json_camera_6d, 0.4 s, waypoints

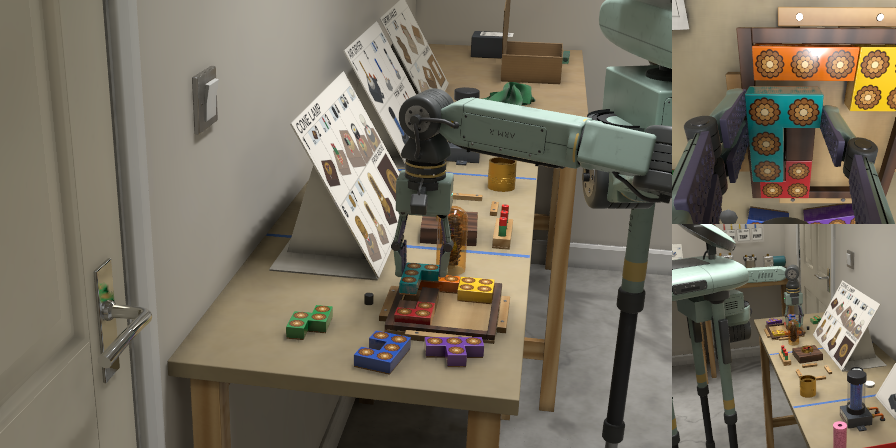R 138 63 1586, 0 93 36, 98 8 -20, 55. Base. Camera 680, 0 -94 -35
{"arm": {"position": [0.138, 0.063, 1.586], "rotation": [0.210, -0.347, 0.914, 0.978, 0.075, -0.196], "gripper": 0.055}, "base": [0.000, 0.000, 0.000]}

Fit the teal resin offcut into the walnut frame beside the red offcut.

{"arm": {"position": [0.138, 0.069, 1.588], "rotation": [0.212, -0.346, 0.914, 0.977, 0.076, -0.198], "gripper": 0.045}, "base": [0.000, 0.000, 0.000]}
